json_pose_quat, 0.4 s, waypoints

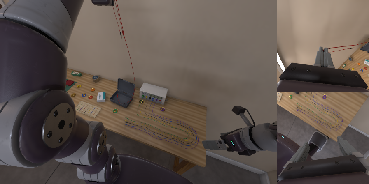R 293 -192 320, 19 33 -93, 66 -74 -13, 94. L 472 298 728, 92 23 -31, -30 -9 -95, 5. Base. Head 21 48. Camera 14 28 807, 63 24 -74, 36 -93 0
{"right": {"position": [0.293, -0.192, 0.320], "rotation": [0.125, -0.921, -0.340, -0.147], "gripper": 0.094}, "left": {"position": [0.472, 0.298, 0.728], "rotation": [0.459, -0.643, 0.493, -0.364], "gripper": 0.005}, "base": [0.000, 0.000, 0.000], "head": [0.367, 0.837]}

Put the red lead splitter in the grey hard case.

{"right": {"position": [0.293, -0.193, 0.320]}, "left": {"position": [0.473, 0.302, 0.796], "rotation": [0.518, -0.602, 0.455, -0.402], "gripper": 0.000}, "base": [0.000, -0.001, 0.000]}
